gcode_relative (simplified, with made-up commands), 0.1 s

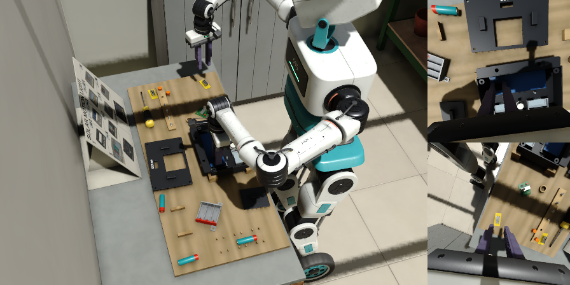R 389 -341 985, 0 0 -100, 94 33 0, 29. L 422 84 915, 1 0 -100, 7 -100 0, 19. Base. Camera 665 1165 2312, -13 -63 -76, -98 20 0

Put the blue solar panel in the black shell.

T2 G91 G1 X0.0 Y0.4 Z-1.6 A0.0 B0.0 C0.0 S0.2
